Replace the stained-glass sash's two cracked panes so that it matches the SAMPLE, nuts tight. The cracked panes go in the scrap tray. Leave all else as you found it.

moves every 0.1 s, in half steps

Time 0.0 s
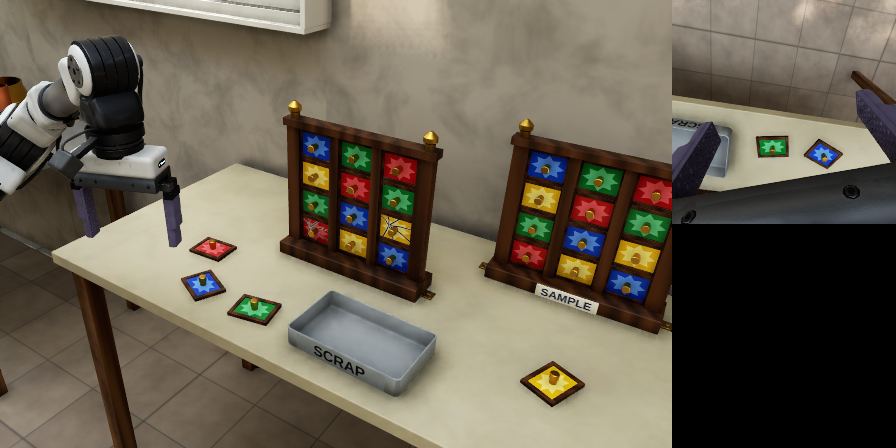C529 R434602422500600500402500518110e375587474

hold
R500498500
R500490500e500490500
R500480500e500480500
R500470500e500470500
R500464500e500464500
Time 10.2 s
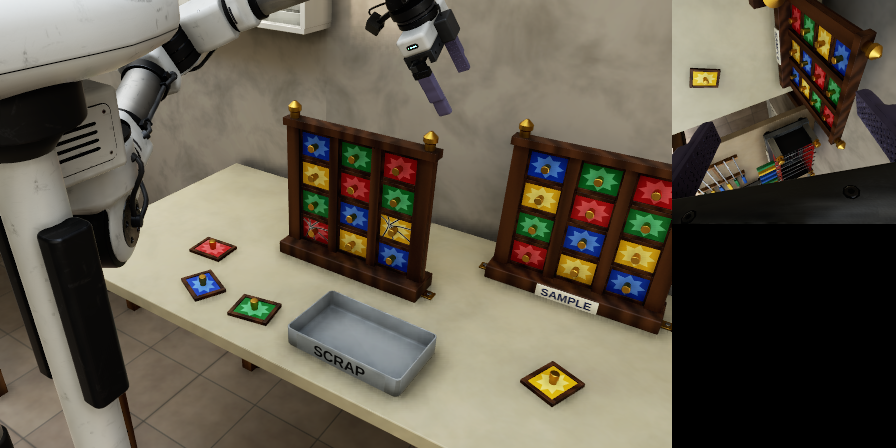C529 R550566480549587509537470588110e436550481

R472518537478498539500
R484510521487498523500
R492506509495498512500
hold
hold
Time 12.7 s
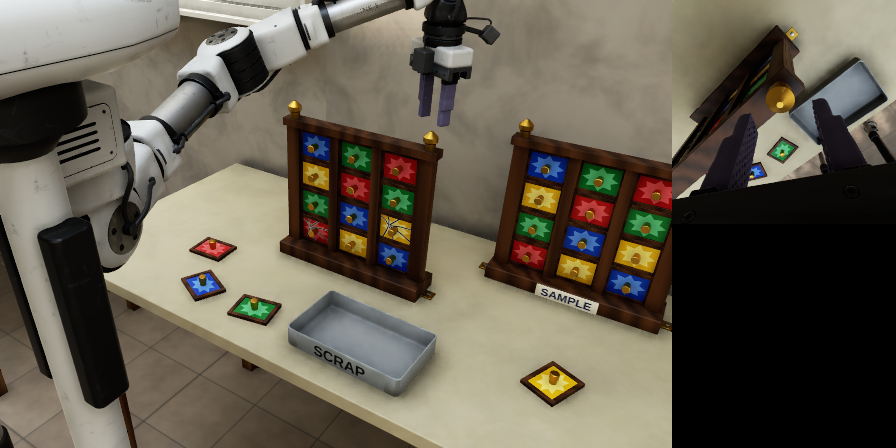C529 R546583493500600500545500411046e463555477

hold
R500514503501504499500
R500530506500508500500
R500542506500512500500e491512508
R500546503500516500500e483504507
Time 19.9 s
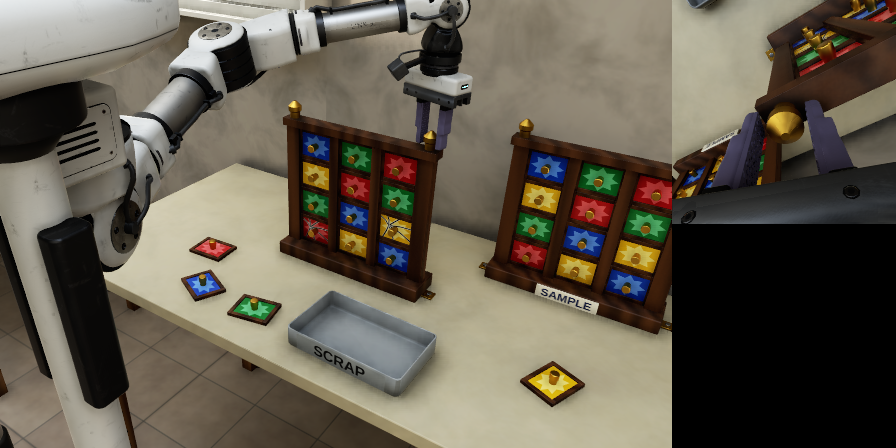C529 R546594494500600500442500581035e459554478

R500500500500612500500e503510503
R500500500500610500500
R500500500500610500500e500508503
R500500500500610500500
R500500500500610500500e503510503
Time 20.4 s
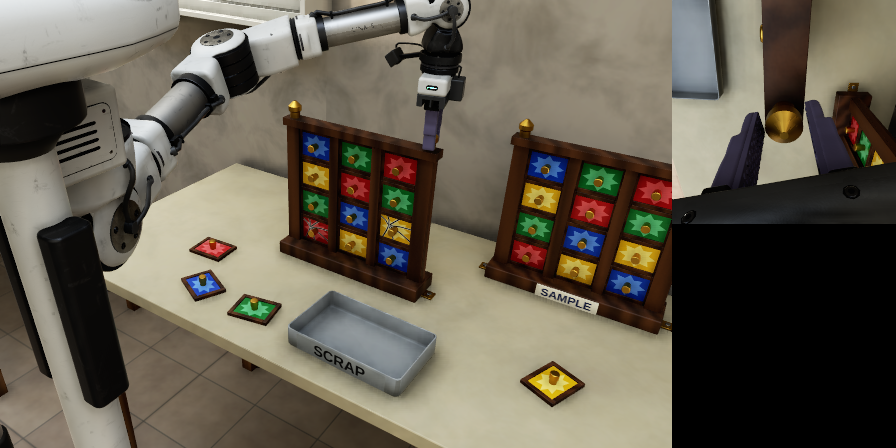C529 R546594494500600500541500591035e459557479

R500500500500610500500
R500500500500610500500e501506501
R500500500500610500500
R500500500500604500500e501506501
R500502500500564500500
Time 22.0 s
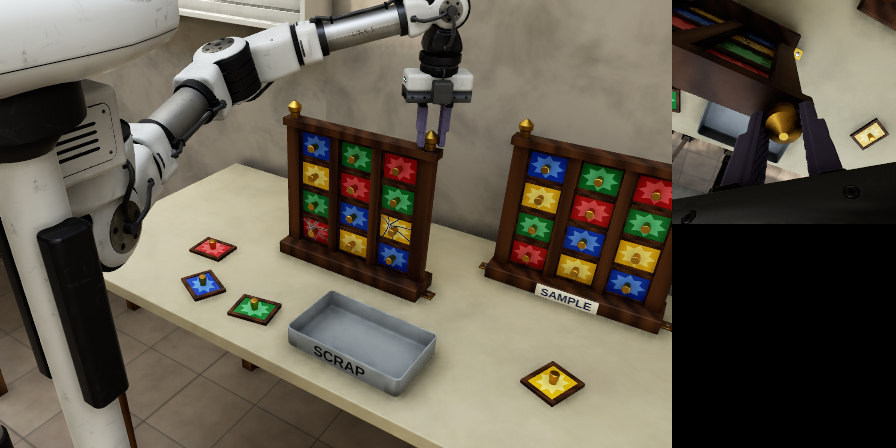C529 R545595494500600500600500509026e460559479

R500500500500392500500
R500500500500390500500e497488497
R500500500500390500500
R500500500500390500500
R500498500501390501500e496488496
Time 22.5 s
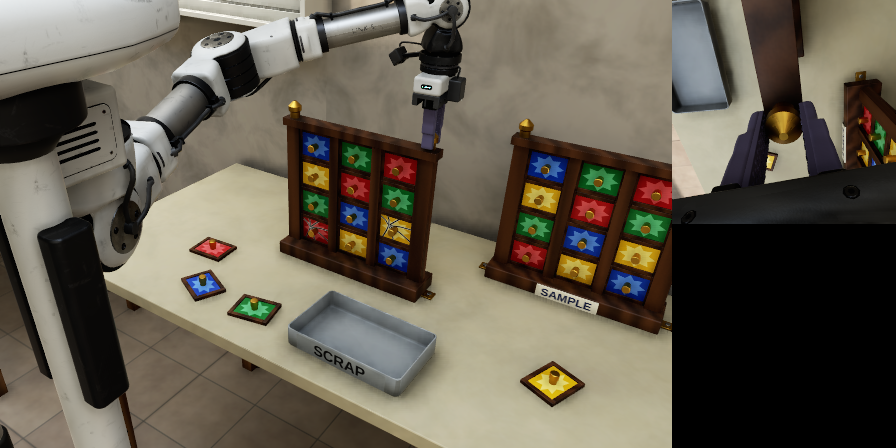C529 R546595494500600500537500593026e459557479

R500498500501388501500
R500498500501388501500e498486496
R500498500501390501500
R499498499501390501500e497484495
R500498497501390501500
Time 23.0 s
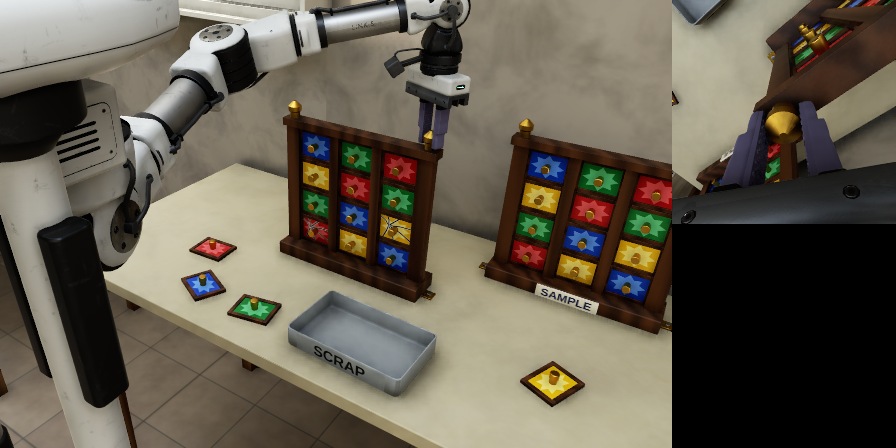C529 R546594494500600499438500578026e459554478

R500498497501390501500e497484495
R500498497501390501500
R500498497501390501500e498482493
R500498497501390501500
R501498499501390501500e501482493
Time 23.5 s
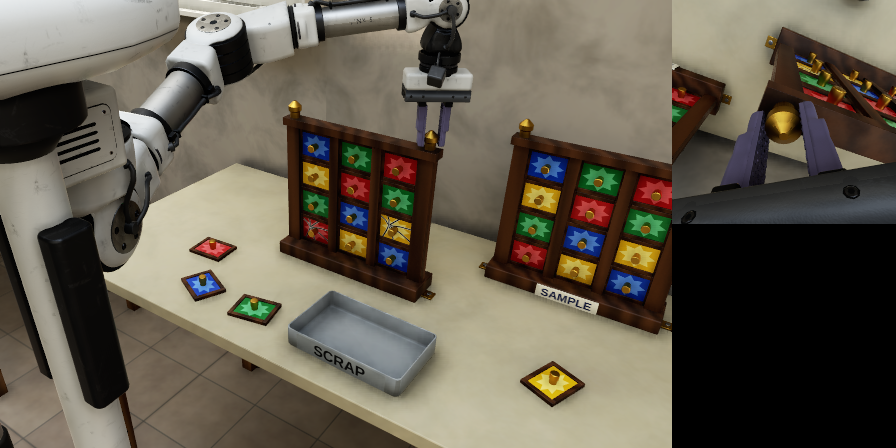C529 R545594494500600500401500486026e458550477

R501498499500390500500
R501498499500390500500e502480491
R503498497500390500500
R503498497500388500500e501480490
R503498497500396500500
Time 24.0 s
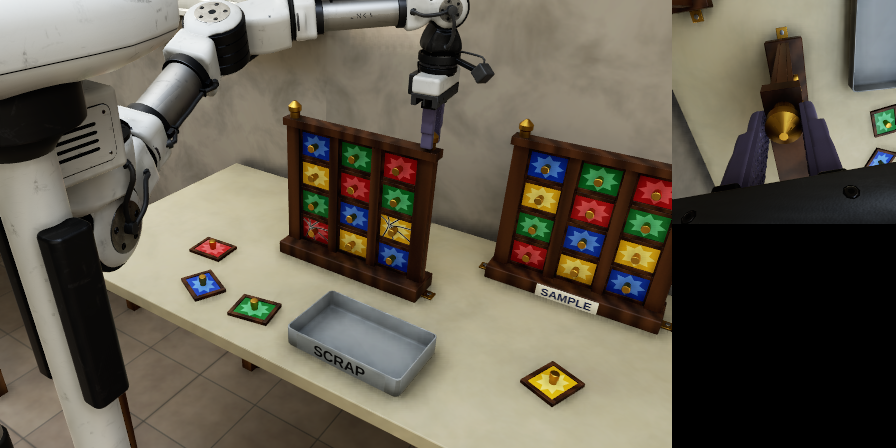C529 R545594494500600500453500412026e458545475

R501500499500436500500
R501500499500478500500
hold
hold
R501500499500502500510
R501500499500502500509
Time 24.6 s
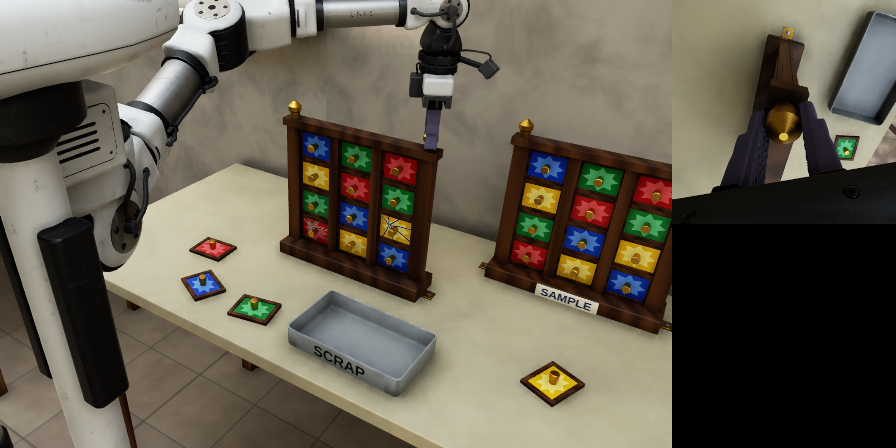C529 R545594494500600500490500400026e457544474

hold
hold
hold
R500500500
R500500500500508500500
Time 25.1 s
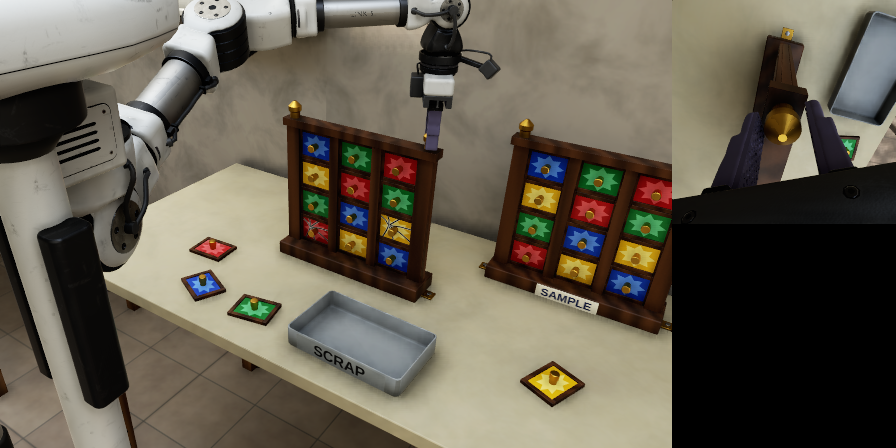C529 R546594494500600500489500401035e458544474

R500500500500546500500e501504501
R500500500500588500500
R500500500500606500500e502514507
R501500501500610500500
R500500500500610500500
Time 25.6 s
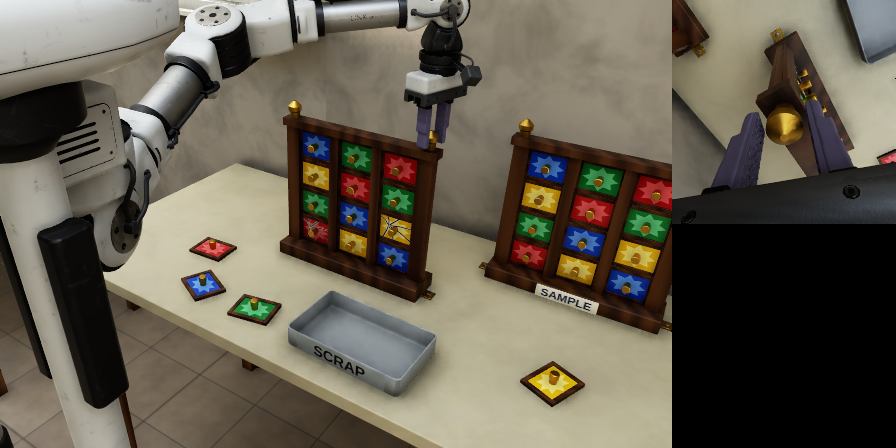C529 R546594494501600500418500443035e458547476

R500500500499610501500e503516505
R500500500499610501500
R500500500500610500500e502512504
R500500500500610500500
R499500501500610500500e502512504
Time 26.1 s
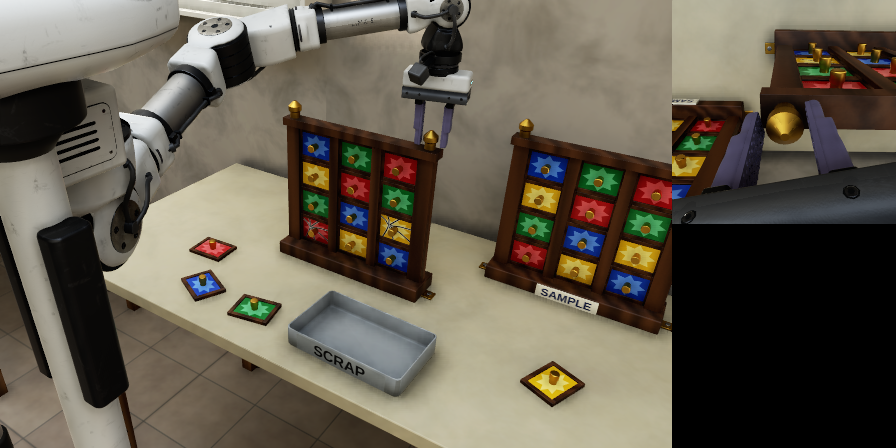C529 R546594494500600500409500542035e459552477

R500500500500610500500
R500500500500610500500e503512503
R500500500500612500500
R500500500500612500500e503510503
R500500500500610500500
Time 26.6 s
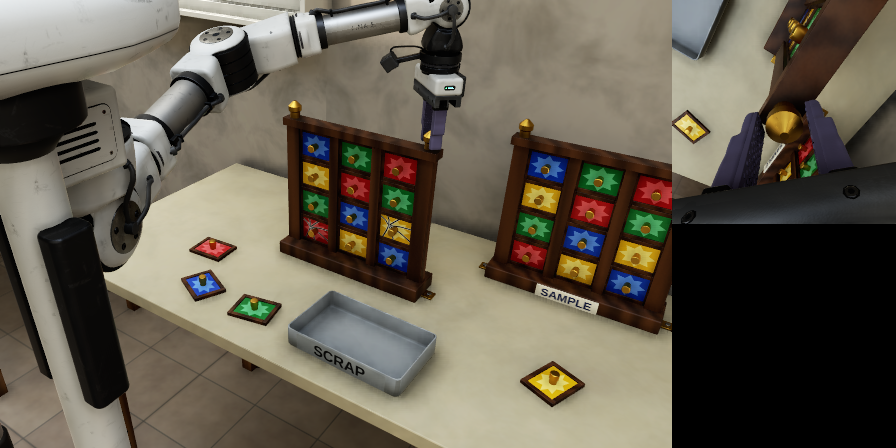C529 R546594494500600500481500598035e459555478

R500500500500610500500e503510503
R500500500500610500500
R500500500500610500500e501506501
R500500500500610500500
R500500500500610500500e501506501
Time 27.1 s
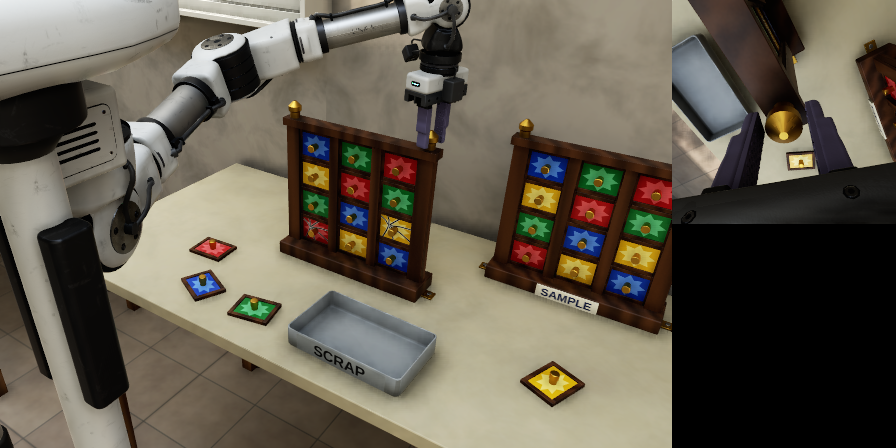C529 R546594494500600500575500567035e460558479

R500500500500610500500
R500500500500604500500
R500500500500564500500e501502501
R500500500500522500500
R500500500
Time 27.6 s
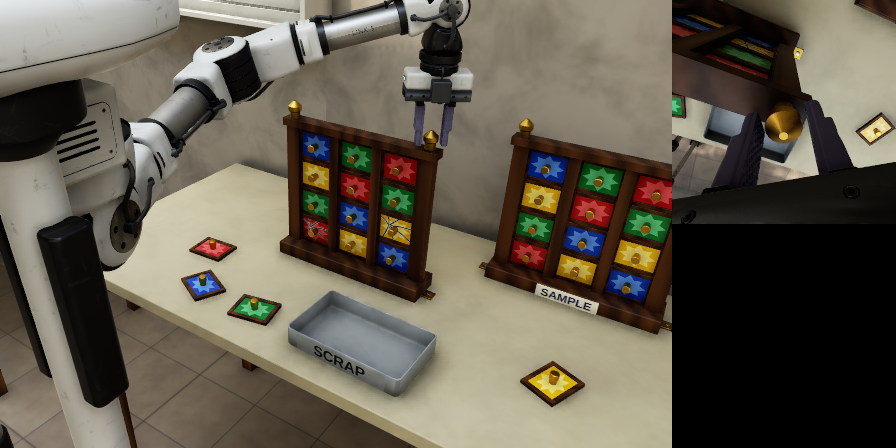C529 R545594494500600500600500502035e460559479

R500500500500500500465
hold
hold
hold
hold
hold
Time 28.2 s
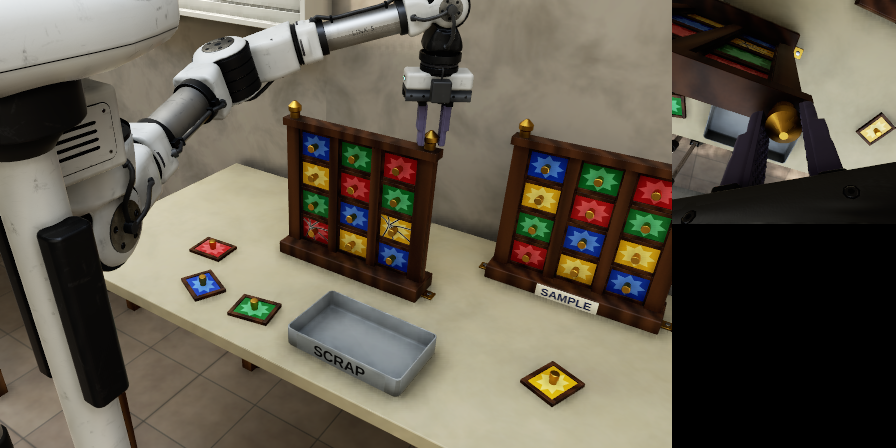C529 R545594494500600500600500502026e460559479

R500500500500492500500
R500500500500454500500
R500500500500412500500e501494499
R500500500500394500500
R500500500500390500500e497488497
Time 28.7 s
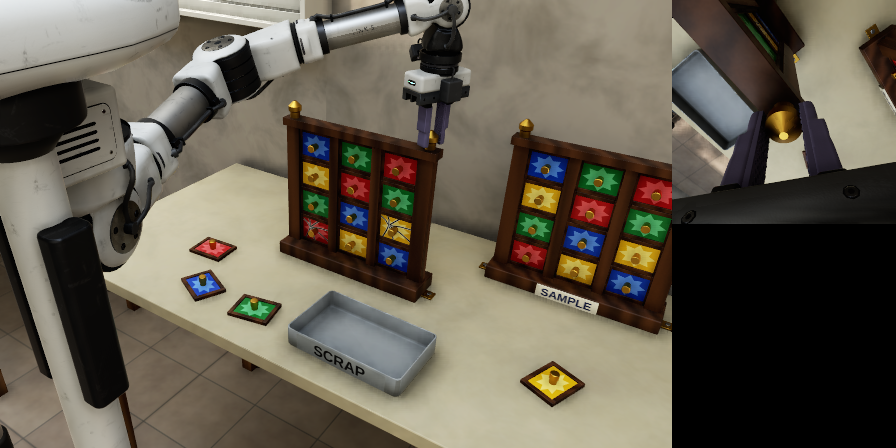C529 R546594494500600500584500554026e460559479

R500500500500390500500
R500500500500390500500e497490497
R500500500500390500500
R500500500501388501500e496488496
R500500500501388501500
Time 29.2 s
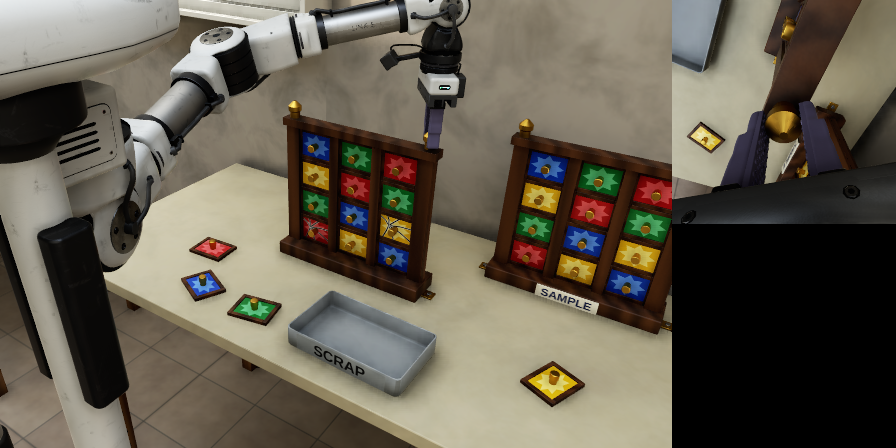C529 R546594494500600500485500599026e459556478

R500500500501390501500e498486496
R500500500501390501500
R501500499501390501500e497486495
R500500497501390501500
R500500497501390501500e500484494
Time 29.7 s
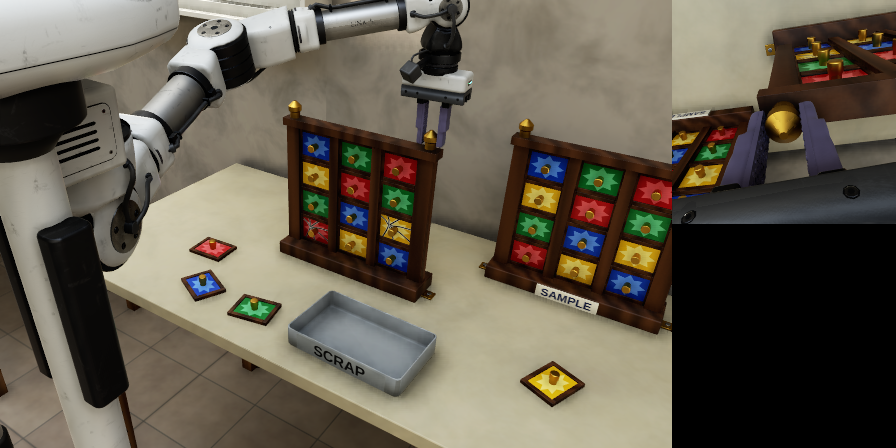C529 R546594494500600500407501537026e458552477

R501500499500390500500
R501500499500390500500e500484494
R501500499500390500500
R501500499500390500500e501482493
R501500499500390500500
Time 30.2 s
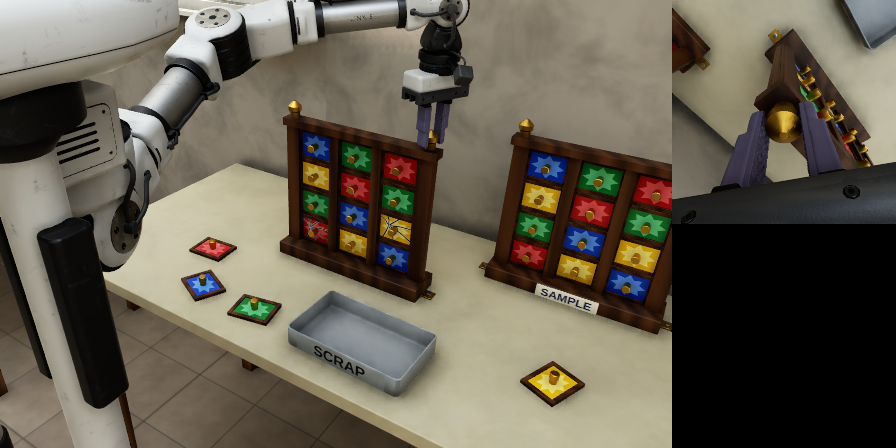C529 R545594494501600500421500439026e458548476

R501500499500388500500e501482493
R501500499500388500500
R501500499500398500500e502482491
R501500499500436500500
hold
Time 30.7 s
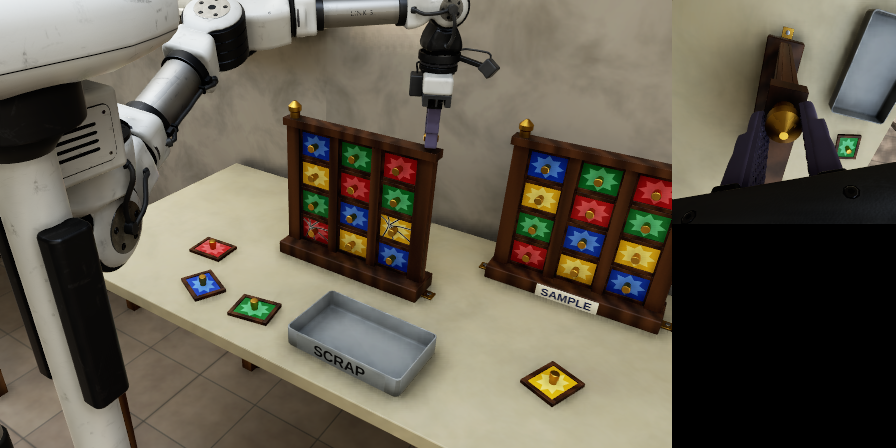C529 R545594494500600500488500401026e458544474

hold
hold
R501500499500500500510
R501500499500500500509
hold
hold
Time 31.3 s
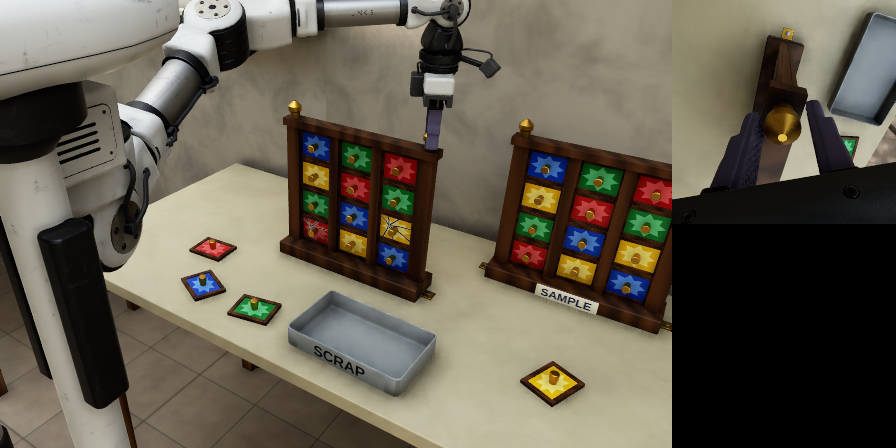C529 R546594494500600500490500400035e458544474

hold
hold
R500500500500526500500
R500500500500570500500e503510505
R500502500500600500500
R500500500500608500500e502516507
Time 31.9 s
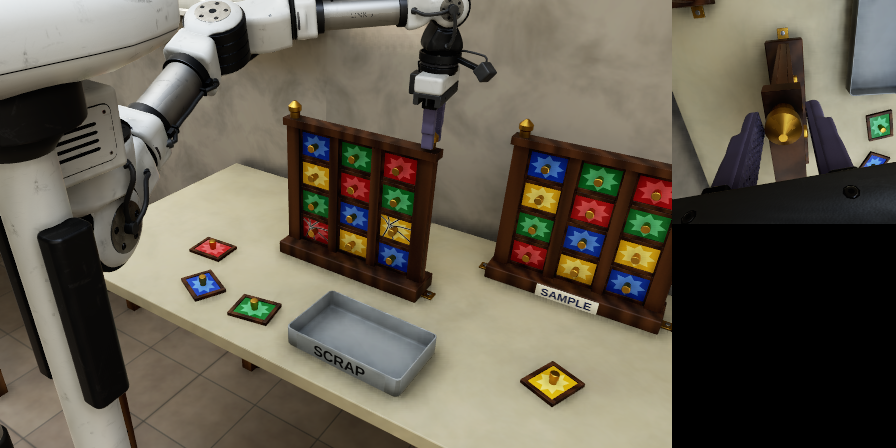C529 R546594494501600500448500415035e458546475

R499500501499610501500
R500500500499610501500e503516505
R501500501500610500500
R500500500500610500500e502514504
R500500500500612500500
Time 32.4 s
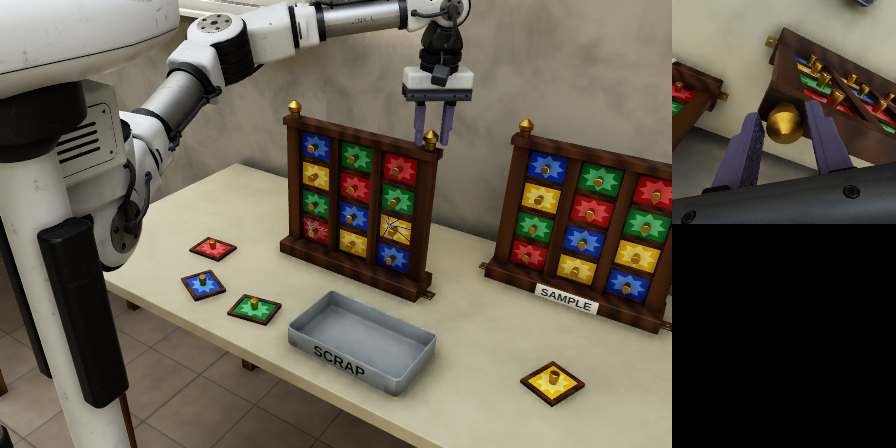C529 R546594494500600500400500501035e458551477

R500500500500612500500e502512504
R500500500500610500500
R500500500500610500500e503510503
R500500500500610500500
R500500500500610500500e503510503
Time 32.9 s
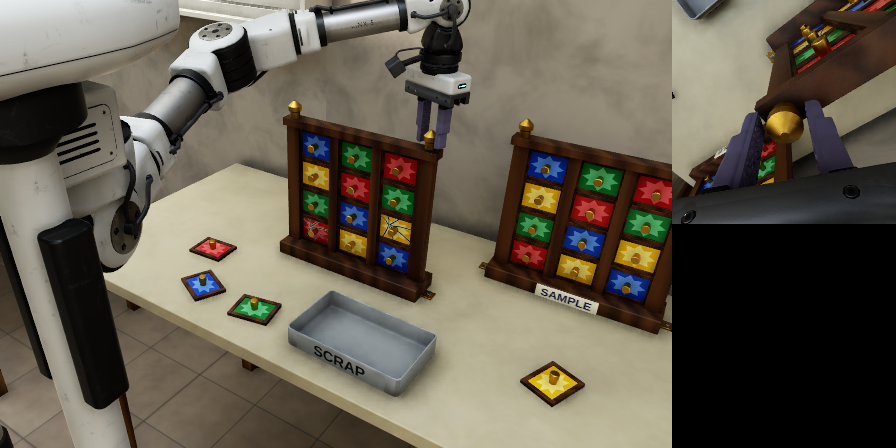C529 R546594494500600500442500582035e459554478

R500500500500610500500
R500500500500610500500e503510503
R500500500500610500500
R500500500500610500500e503508503
R500500500500610500500
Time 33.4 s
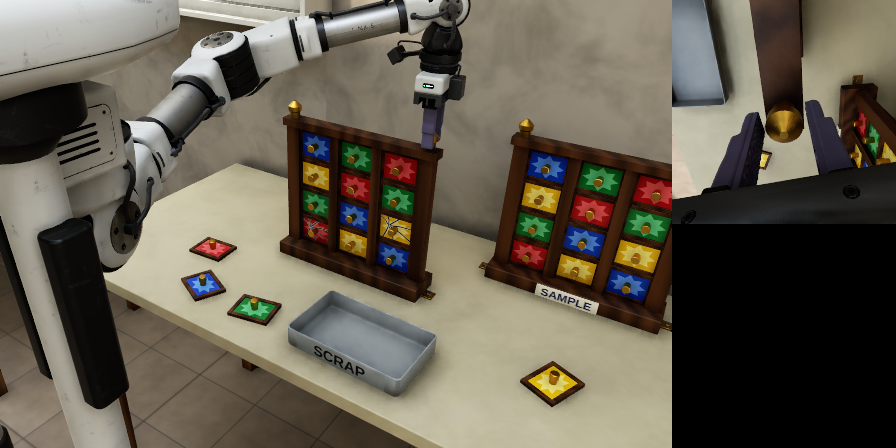C529 R546594494500600500541500591035e459557479

R500500500500610500500e501506501
R500502500500612500500
R500500500500612500500e501506501
R500500500500586500500
R500498500500540500500
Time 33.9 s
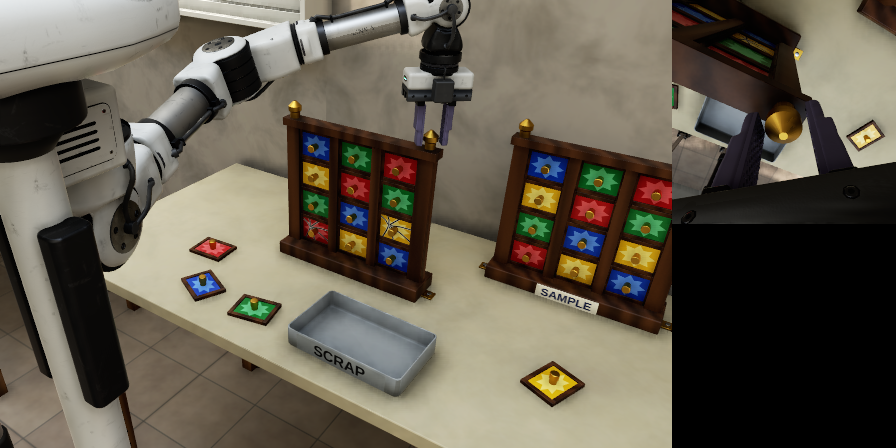C529 R546594494500600500600500507035e460559479

R500500500500510500500
hold
R500500500500500500465
hold
hold
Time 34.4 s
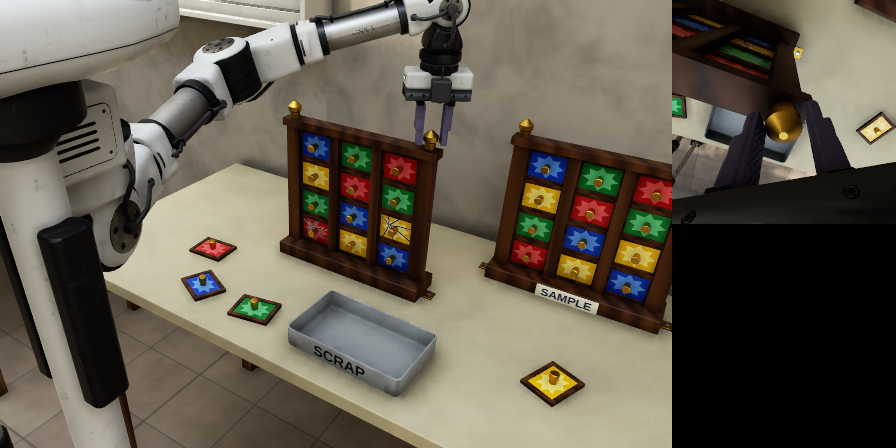C529 R546594494500600500600500502033e460559479

hold
hold
hold
R500500500500474500500
R500500500500430500500e499492499
R500500500500400500500
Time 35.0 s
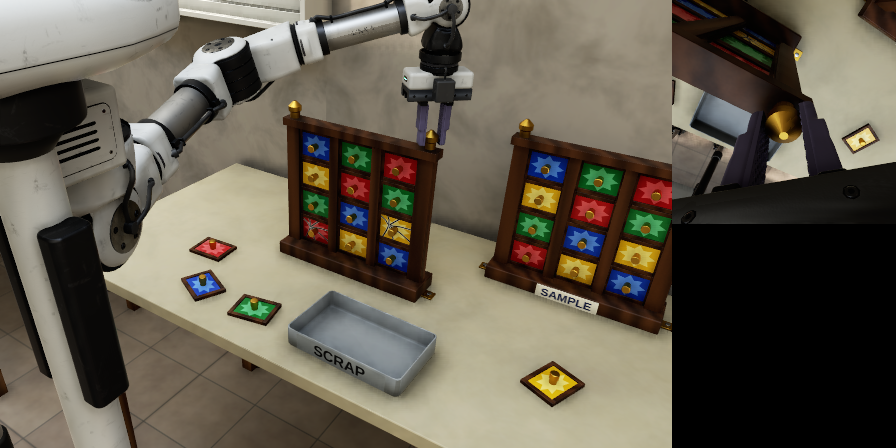C529 R545594494500600500597500526026e460559479

R500500500500390500500e501492499
R500500500500390500500
R500500500501390501500e498488496
R500500500501390501500
R500500500500390500500e497488497
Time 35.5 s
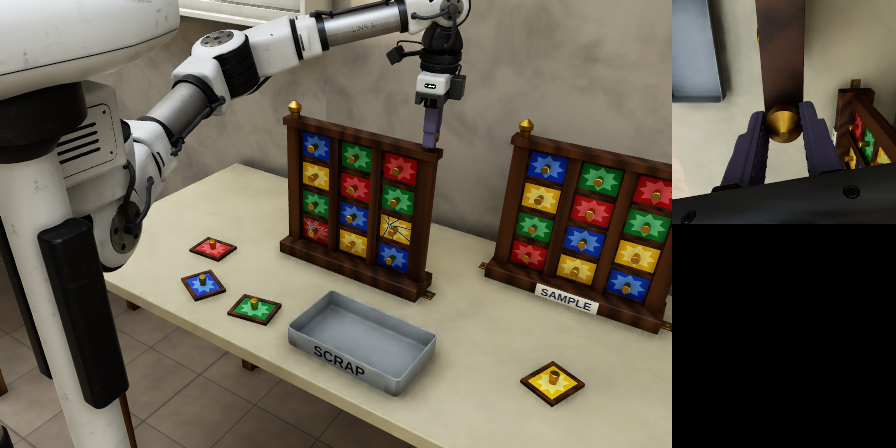C529 R546594494500600500527500596026e460557478

R500500500500390500500
R500500500500388500500e497488497
R501500499500388500500
R501500499501390501500e497486495
R501500499500390500500
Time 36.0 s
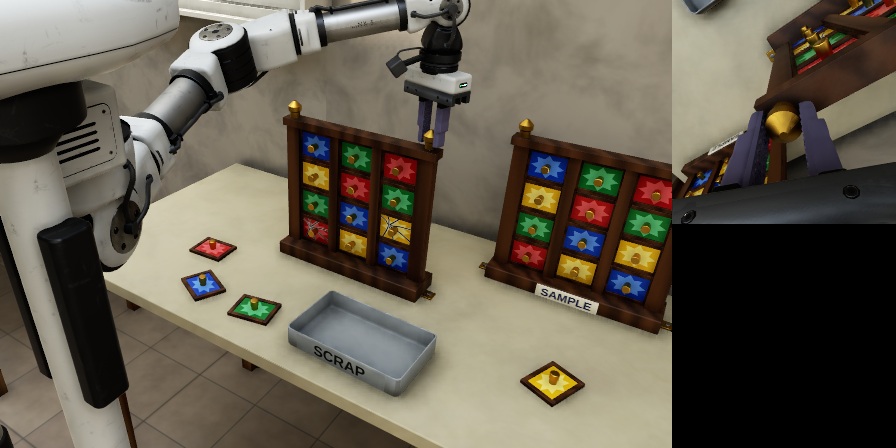C529 R546594494500600500430500572026e459553478

R501500499500390500500e498486496
R501500499500390500500
R501500499500390500500e500482494
R501500499500390500500
R501500499500390500500
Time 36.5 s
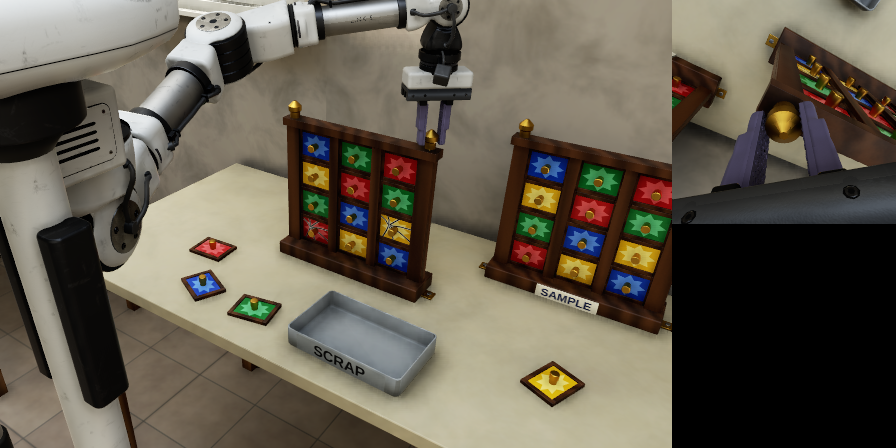C529 R545594494501600500403500476026e458550476

R501500499500390500500e501482493
R501500499500390500500
R501500499500388500500e501482493
R501500499500388500500
R501500499500414500500
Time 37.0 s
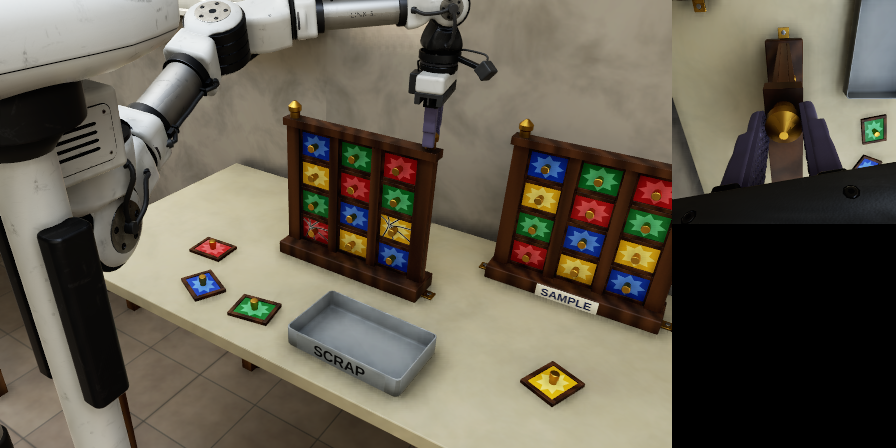C529 R545594494500600500472500404026e458545475

R501498499500460500500e503490494
R501496499
R501492499
R501492499
hold
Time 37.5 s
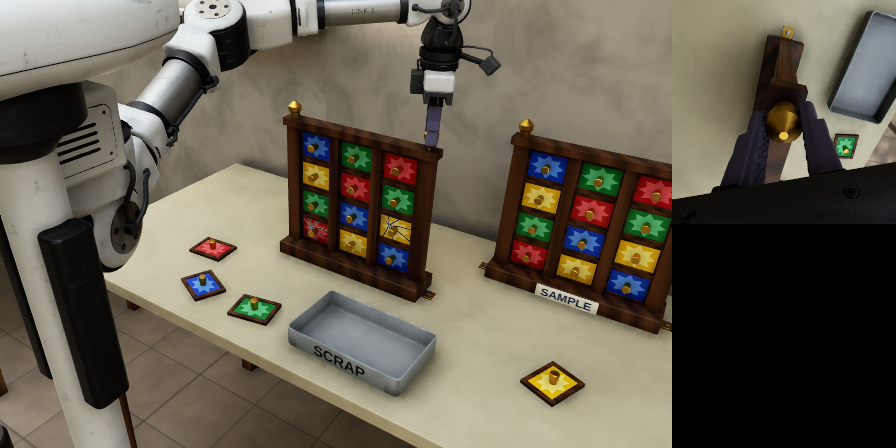C529 R545593494500600500490500400026e458544474

hold
R500484497
R497472495
R492474482
R488488471500506500500
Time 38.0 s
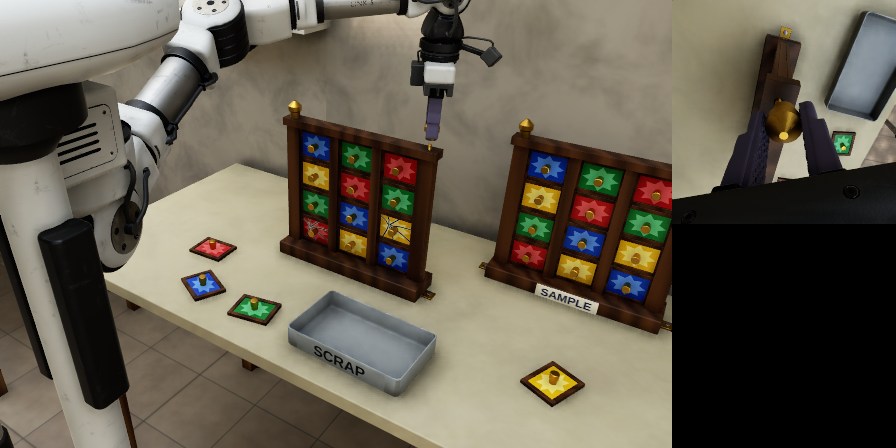C529 R545589492500600500490500401026e457542473

R493520456500522500500
R500550443499542501500
R502568438499568501500e494548524
R505572435500588500500e499556526
R505572435500594500500e504550520
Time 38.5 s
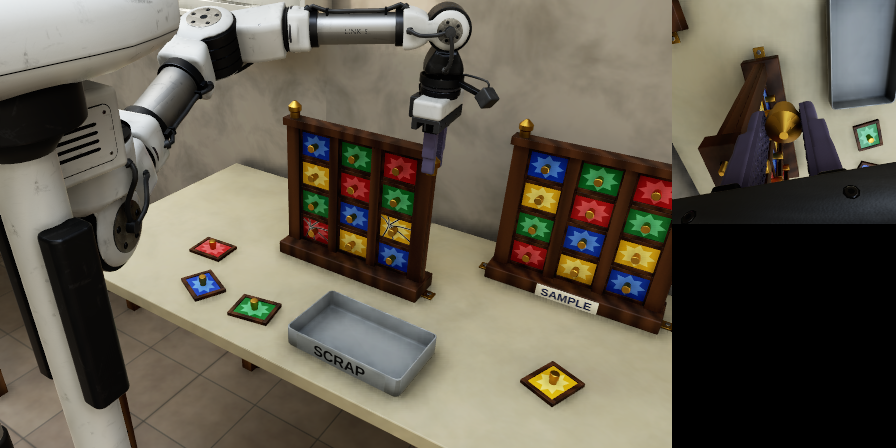C529 R545602477500600500443500418026e454550478

R508572434499596501500e511544512
R509574436497598500500e515548511
R509574439497598500500e517546508
R510574441500596500500
R511576443500596500500
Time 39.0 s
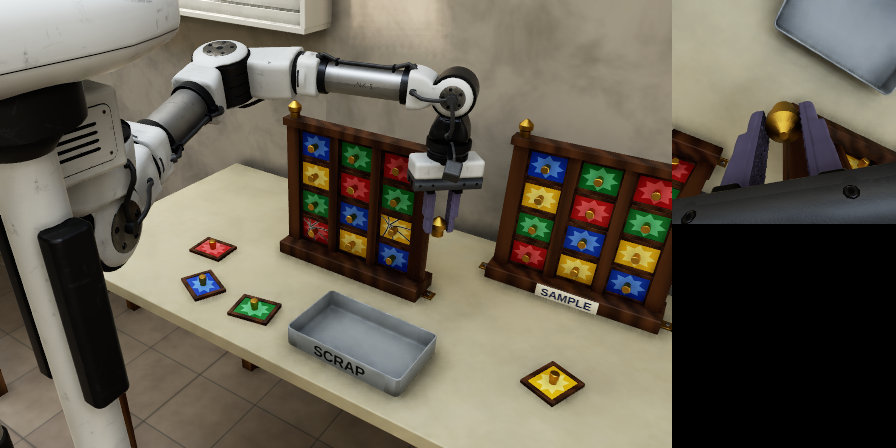C529 R547620462500600500401500486026e459562480

R514578443500598500500e531548498
R514578445500598500500e531544495
R514578445500596500500e534546493
R516580447499596499500e532548491
R517582448500596500500e536546487
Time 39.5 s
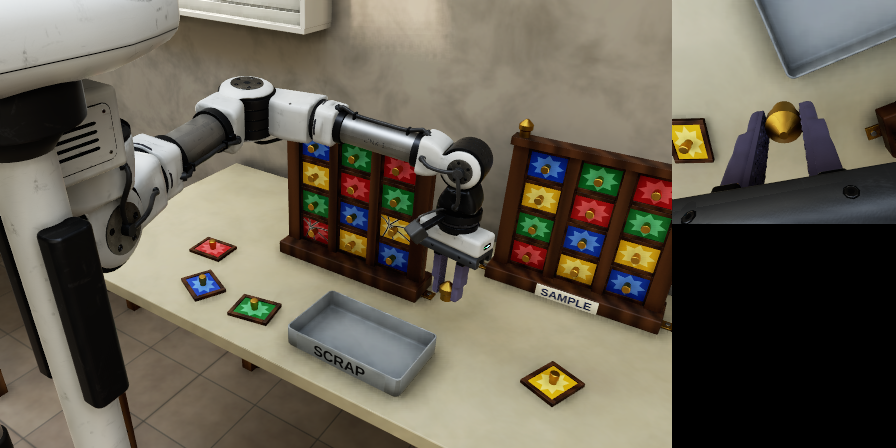C529 R551644445500600500436500577026e468576479

R518582449500592500500e540542482
R516586458500572500500
R511588470500546500500
R506572484499522499500
R503550494e508520494
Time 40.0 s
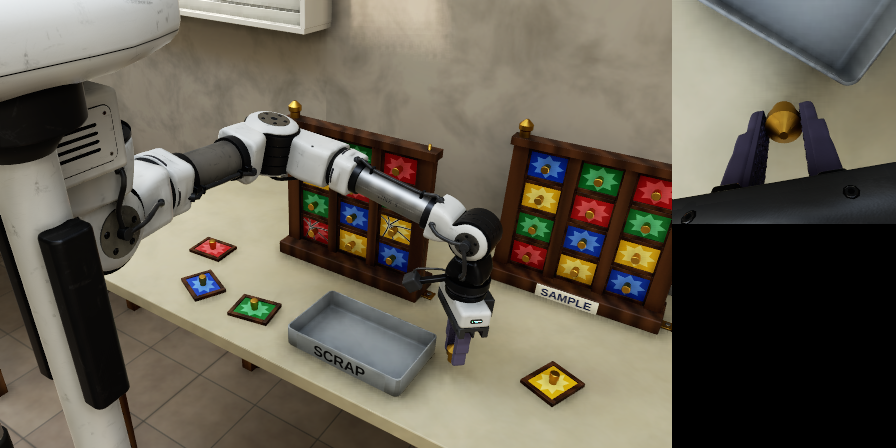C529 R554667435499600500487500599026e476588474

R500532500e503512497
R500524500500500500521e503512497
R500514500
hold
hold
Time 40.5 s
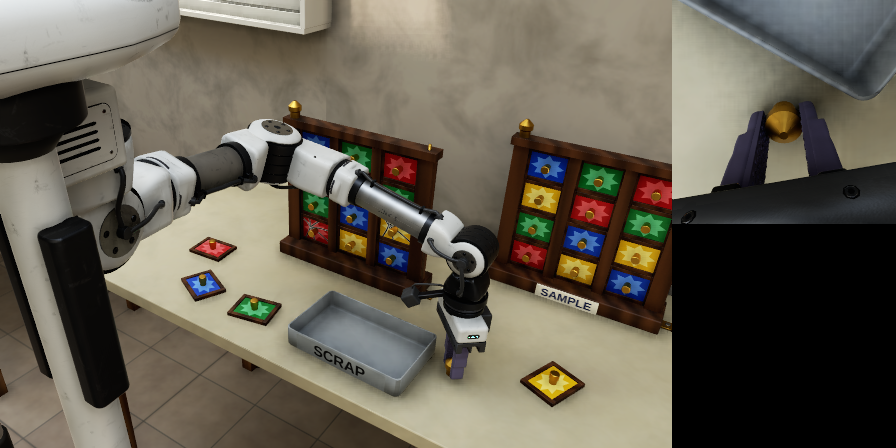C529 R554672435500600500488500599026e476591474

hold
hold
hold
hold
R500486500
R500468500
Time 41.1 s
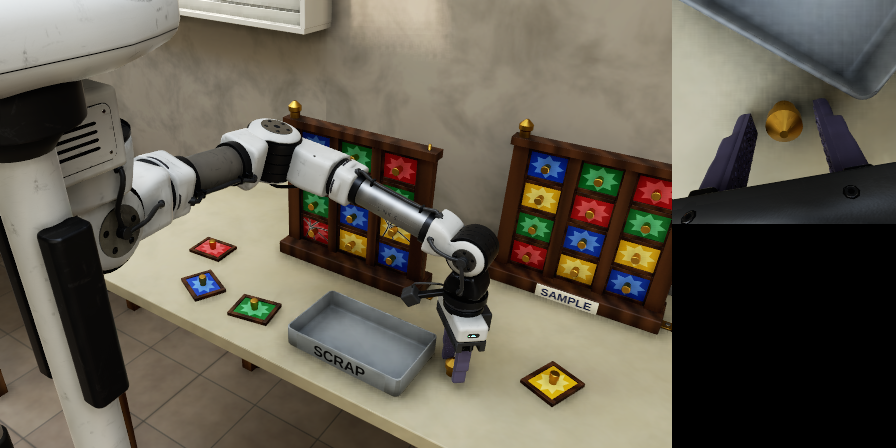C529 R554671435500600500488500599047e476590474

R497444503
R493426507500504500500e489456509
R479422527500514500500
R463430547500526500500
R447432568500542500500
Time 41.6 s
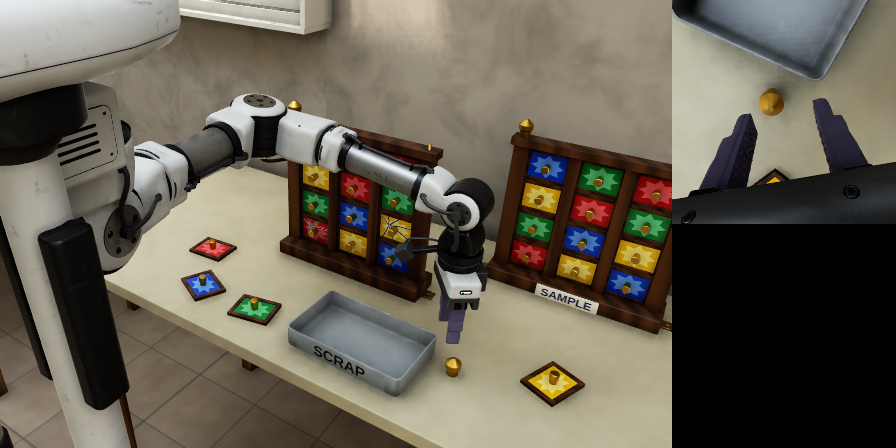C529 R551655439500600500495500600047e469580478

R438432581501556501500e415460532
R434430586501564501500e412458526
R434430586499566501500e412464520
R434432586499566501500e414472515
R434432586500566500500e417472509
